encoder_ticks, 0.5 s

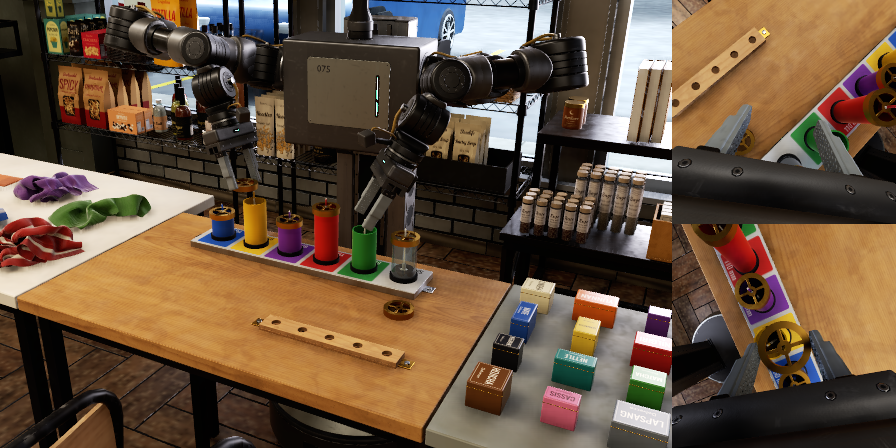R joints 112 33 -101 122 -60 9 110, 473 -109 174, 11 36 -93, 96 -29 0, 58. L joints 112 44 -108 107 -53 13 97, 573 205 178, 24 -43 -87, -87 -49 0, 74. Torso joints 657. Base. Camera 1736 604 669, -86 -34 -38, -37 93 1
3323,2421,897,3433,1368,2155,3299,58,3324,2553,817,3260,1448,2192,3155,74,657,0,0,2048

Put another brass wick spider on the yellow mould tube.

3317,2415,906,3465,1378,2155,3293,51,3246,2568,751,3121,1450,2205,2981,74,657,0,0,2048
